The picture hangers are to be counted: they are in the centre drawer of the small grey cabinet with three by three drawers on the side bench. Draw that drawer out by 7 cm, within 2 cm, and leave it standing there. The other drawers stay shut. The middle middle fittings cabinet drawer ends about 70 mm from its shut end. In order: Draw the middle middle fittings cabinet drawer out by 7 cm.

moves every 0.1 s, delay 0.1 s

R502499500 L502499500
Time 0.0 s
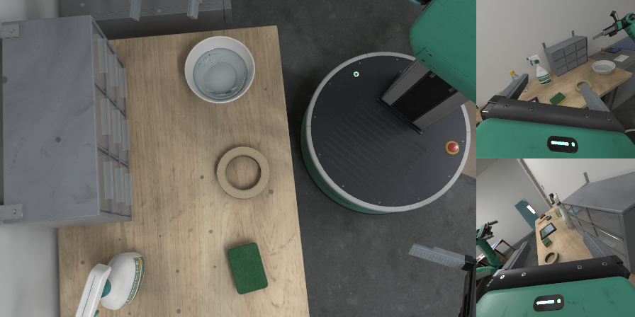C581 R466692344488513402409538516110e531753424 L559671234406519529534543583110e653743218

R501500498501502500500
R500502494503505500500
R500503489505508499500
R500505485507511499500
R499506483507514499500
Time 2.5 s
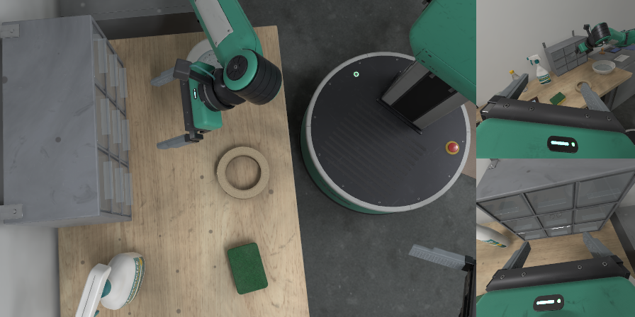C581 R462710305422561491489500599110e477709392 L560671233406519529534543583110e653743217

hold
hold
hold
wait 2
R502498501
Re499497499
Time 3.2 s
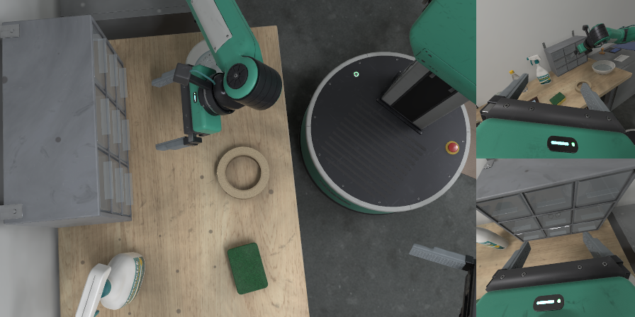C581 R462710305421561493490500600110e477706392 L560671234406519529534543583110e653743217

hold
R502499500
hold
R500500500500500500496
R493505500e500494504
R484511499500500500491e499487511
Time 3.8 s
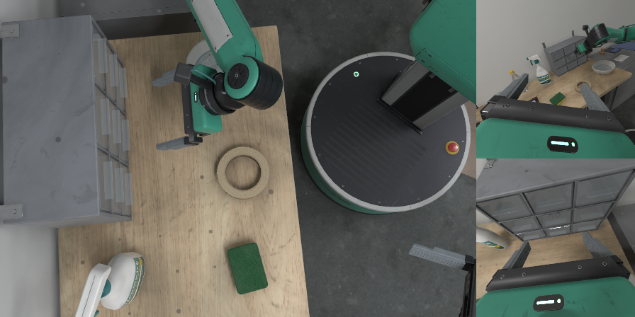C581 R462710305422562493490500600110e476706392 L560671234406519529534543583110e653743217

R477516499e499484514
R473520499500500500496e501490511
R471521499e502497509
R472521498499500500495
R477518498
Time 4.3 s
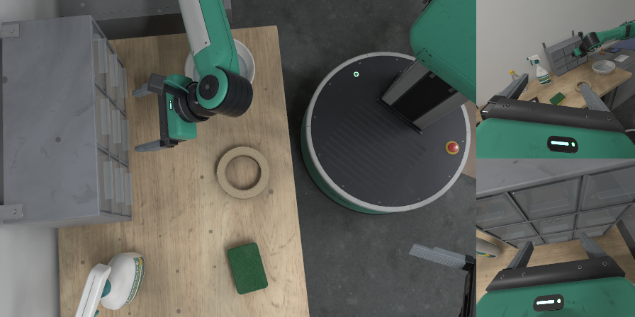C581 R448721304422562493491499600092e477700399 L560671234406519529534543583110e653743217

R482514499500500500496
R488509499
R493504499
R498501500
hold
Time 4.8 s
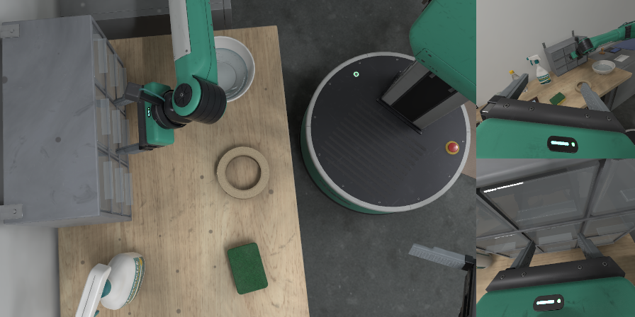C581 R439727303422562493491500600088e477701400 L559671234406519529534543583110e653743217

hold
R502499500500500500466
hold
R501499500
hold
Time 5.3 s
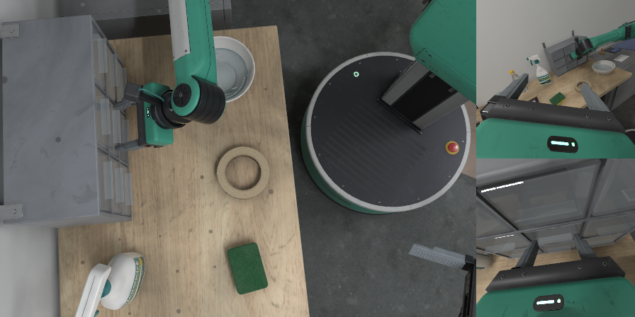C581 R439727303422562493491500600067e477701400 L560671234406519529534543583110e653743217

hold
hold
R506499501
R511499501
R517499502
R522499502
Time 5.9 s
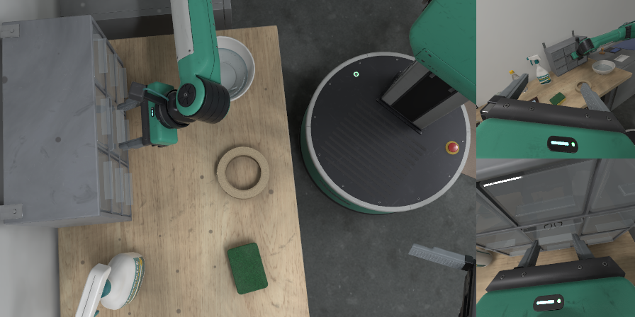C581 R443727304422562493491500600067e477702400 L559671234406519529534543583110e653743217

R524499503
R524499502
R521499502
R518499502
R513499502
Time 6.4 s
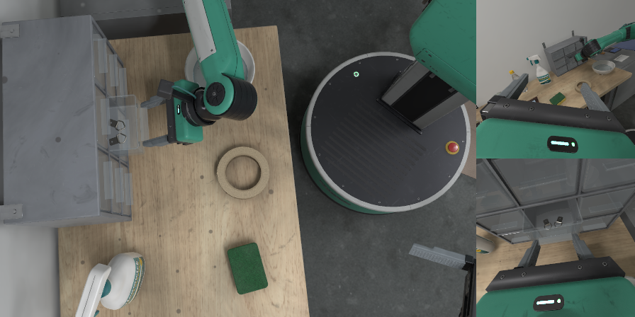C581 R455727305422562493491500600067e477703399 L560671234406519529534543583110e653743217

R509499501
R505499501
hold
hold
R501499501500500500519
hold
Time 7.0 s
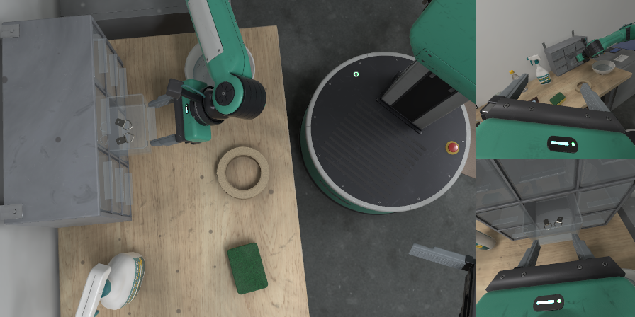C581 R457727305422562493491500600067e477704398 L560671234406519529534543583110e653743217

hold
hold
R502497500500500500506
R507493500500500499500
R513486501500499498506
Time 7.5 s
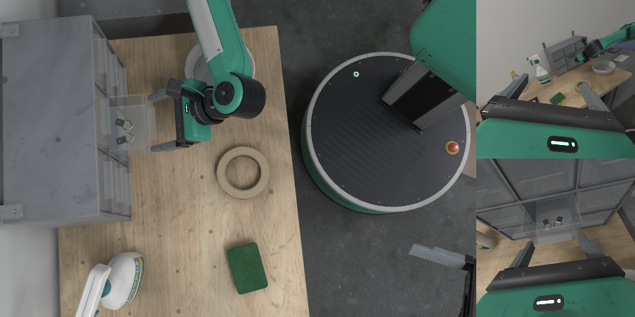C581 R457727305422562493491500600092e477704398 L560671234406519529534543583110e653743217

R518477502500499497500e496491493
R519470502500500496506e493482491
R517468501500501495500e492477489
R513471501501501495506e492475492
R509476501501500497500e494478495
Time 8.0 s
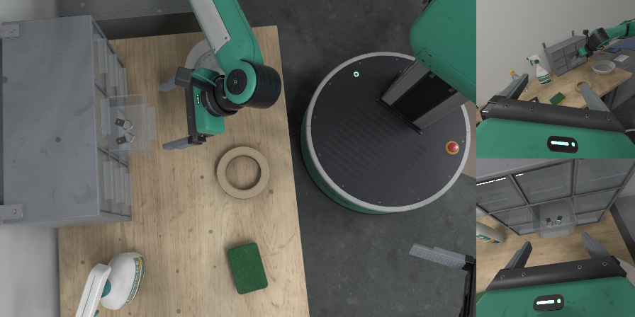C581 R466714306427567493491500600110e474694395 L560671234406519529534543583110e653743218

R505482501500500498500e496482499
R503490501
hold
hold
hold
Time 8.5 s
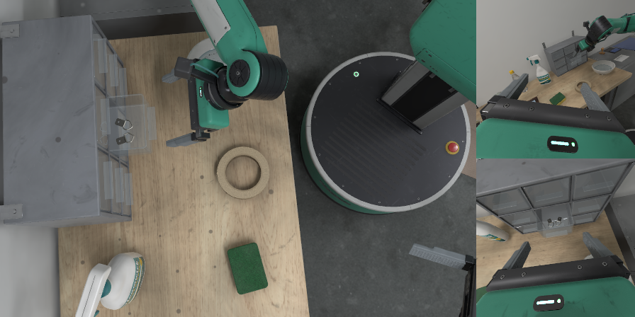C581 R467708306428570493491500600110e473689394 L560671234406519529534543583110e653743217

hold
hold
hold
hold
hold
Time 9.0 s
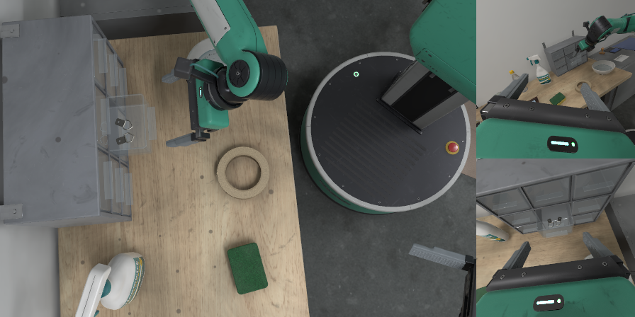C581 R467708306428570493491500600110e473689394 L560671234406519529534543583110e653743217

hold
hold
hold
hold
hold
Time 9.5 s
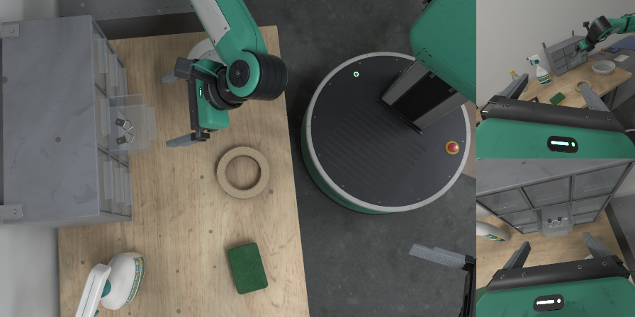C581 R467708306428570493491500600110e473689394 L560671234406519529534543583110e653743217

done
